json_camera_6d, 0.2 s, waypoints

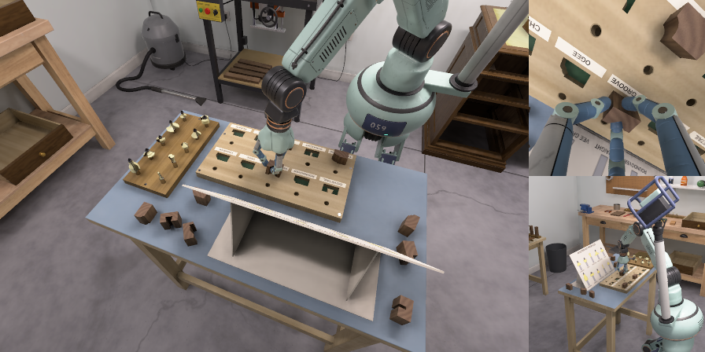R 23 -34 755, -7 61 79, 96 27 -12, 18, tips 0 -17 146, 14 8 146, -15 8 146. Base. Camera 612, -1 -61 -79
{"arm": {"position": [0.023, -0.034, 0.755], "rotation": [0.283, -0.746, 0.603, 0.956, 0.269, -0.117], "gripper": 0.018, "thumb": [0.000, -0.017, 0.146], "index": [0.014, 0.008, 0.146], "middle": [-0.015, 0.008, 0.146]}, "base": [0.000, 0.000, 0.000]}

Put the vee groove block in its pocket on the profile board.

{"arm": {"position": [0.021, -0.031, 0.760], "rotation": [0.292, -0.746, 0.598, 0.956, 0.247, -0.159], "gripper": 0.003, "thumb": [0.000, -0.013, 0.144], "index": [0.009, 0.006, 0.144], "middle": [-0.007, 0.004, 0.142]}, "base": [0.000, 0.000, 0.000]}
